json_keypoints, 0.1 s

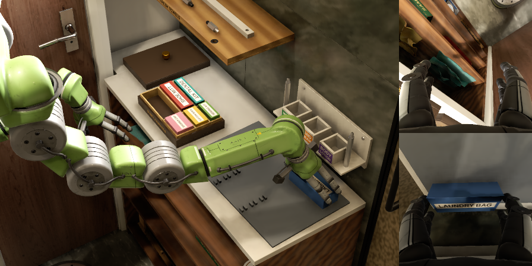R 738 -318 854, 46 6 -89, -11 99 1, 126, tips 18 -77 145, 18 77 145, -18 74 146, -18 -75 146. L 349 204 771, 37 1 -93, -70 66 -27, 126, tips 18 74 147, 18 -74 147, -18 -74 147, -18 74 147. Base. Camera -105 -1255 2152, 35 65 -68, 88 -48 -1
{"right": {"points": [683.0, -324.8, 960.8, 746.1, -390.8, 854.0, 730.1, -245.6, 854.8], "thumb": [18.4, -76.9, 145.1], "index": [18.4, 76.5, 145.2], "middle": [-18.4, 74.3, 146.2], "ring": [-18.4, -74.9, 145.8]}, "left": {"points": [304.8, 202.7, 882.5, 297.6, 252.2, 751.2, 400.4, 156.2, 790.8], "thumb": [18.4, 74.0, 146.6], "index": [18.4, -74.1, 146.5], "middle": [-18.4, -74.1, 146.5], "ring": [-18.4, 74.1, 146.5]}, "base": [0.0, 0.0, 0.000]}

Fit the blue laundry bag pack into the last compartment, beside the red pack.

{"right": {"points": [683.1, -324.9, 960.4, 746.1, -390.9, 853.6, 730.1, -245.7, 854.4], "thumb": [18.4, -72.9, 146.1], "index": [18.4, 68.5, 148.2], "middle": [-18.4, 67.3, 148.2], "ring": [-18.4, -68.9, 147.8]}, "left": {"points": [304.9, 202.7, 882.4, 297.8, 252.2, 751.1, 400.6, 156.2, 790.6]}, "base": [0.0, 0.1, 0.000]}
